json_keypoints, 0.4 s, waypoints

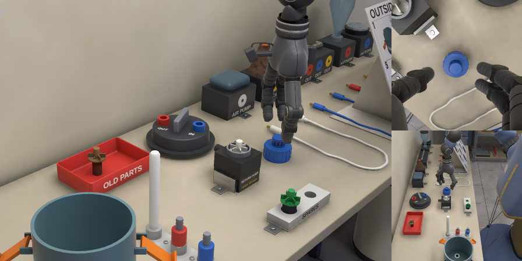R 551 -17 80, 0 0 -100, 76 -65 0, 68, tips 0 -48 177, 15 41 178, -15 43 178. Camera -43 921 616, 58 -67 -46, -74 -67 4
{"arm": {"points": [550.6, -17.1, 199.9, 517.1, 11.3, 79.8, 584.4, -45.5, 79.9], "thumb": [0.0, -48.4, 176.9], "index": [15.2, 41.5, 178.1], "middle": [-15.2, 42.7, 178.5]}}

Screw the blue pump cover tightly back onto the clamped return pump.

{"arm": {"points": [549.8, -17.2, 194.3, 518.9, 9.3, 74.3, 581.4, -43.5, 74.4], "thumb": [0.0, -42.7, 176.3], "index": [15.2, 41.2, 177.6], "middle": [-15.2, 41.0, 178.0]}}
